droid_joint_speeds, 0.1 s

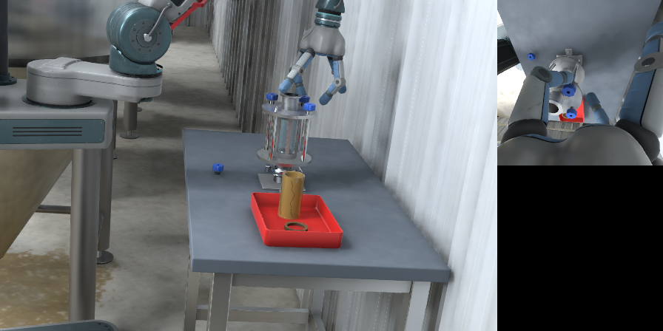R joints 29 -33 31 81 10 74 54, 625 -80 207, -10 -5 -99, 50 -87 0, 40, tips 0 -30 157, 124 0 138, 0 29 157, -124 0 138. Torso joints 585. Camera -152 -1603 577, 37 88 -31, 93 -35 10

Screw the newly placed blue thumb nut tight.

[0.15, -0.09, -0.23, 0.35, -0.09, -0.12, 0.03, 0.76, 0.000, -0.019, 0.010, 0.000, 0.000, 0.000, 0.000, 0.000, 0.000, 0.000, 0.000, 0.000, 0.000]
